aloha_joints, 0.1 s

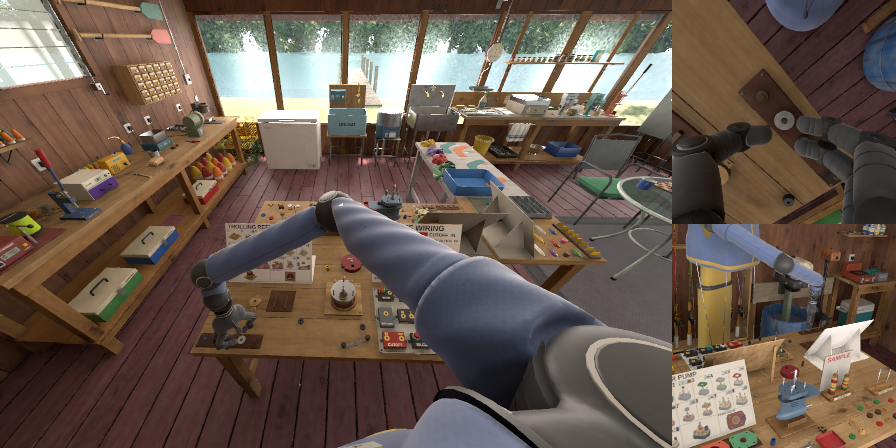R joints 75 3 -110 84 -68 -13 59, 653 170 41, 0 1 -100, -38 92 1, 27, tips 0 -25 158, 15 24 160, -15 24 160. Torso joints 923. Base. Camera 138 -34 937, 72 -29 -63, -37 -93 0
[1.315, 0.045, -1.916, 1.474, -1.187, -0.223, 1.037, 0.18, 0.000, -0.025, 0.158, 0.015, 0.024, 0.160, -0.015, 0.024, 0.160, 0.923, 0.000, 0.000, 0.000]

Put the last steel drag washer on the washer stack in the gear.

[1.292, 0.039, -1.928, 1.446, -1.167, -0.234, 1.016, 0.18, 0.000, -0.025, 0.158, 0.015, 0.024, 0.159, -0.015, 0.023, 0.160, 0.923, 0.000, 0.000, 0.000]
